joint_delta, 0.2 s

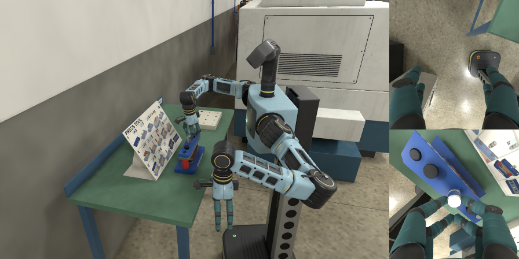R joints 89 44 -85 116 -85 98 -49, 393 -139 1025, -8 -5 -100, 52 -86 0, 20, tips 19 -17 131, 19 19 131, -19 6 127, -19 -6 127. L joints 122 110 -100 119 -89 113 -80, 299 482 1080, 0 0 -100, 0 -100 0, 112, tips 19 66 131, 19 -66 131, -19 -66 131, -19 66 131. Torso joints 735. Base. Camera 379 1137 1738, 0 -88 -47, -100 1 -3

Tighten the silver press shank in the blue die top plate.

R500505499500519469870485t500513495i500480492m500494497r500506497 L500500500501500500501500 B500500500
